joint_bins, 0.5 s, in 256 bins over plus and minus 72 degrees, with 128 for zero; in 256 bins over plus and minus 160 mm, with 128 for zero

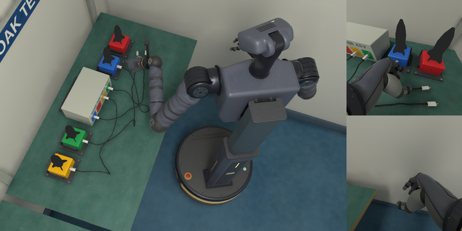R joints 7 30 -41 132 -5 -74 97, 452 -79 143, 32 56 -76, 87 -50 0, 23, tips 15 21 125, 15 73 125, 6 44 74, -10 40 66, -21 40 59. L joints -12 28 7 113 -11 -75 116, 461 470 69, 63 -1 -78, 9 -99 8, 23, tips 15 -21 124, 15 -74 125, 6 -44 74, -10 -40 66, -21 -39 59. Torso joints 762. Base. Camera -563 477 1635, 39 -10 -91, -14 -99 5

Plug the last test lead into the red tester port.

128 128 128 128 128 128 128 61 128 128 128 128 128 128 128 128 128 128 128 128 128 128 128 142 128 113 108 121 149 124 62 128 128 128 128 128 128 128 128 128 128 128 128 128 128 128 128 128 128 128
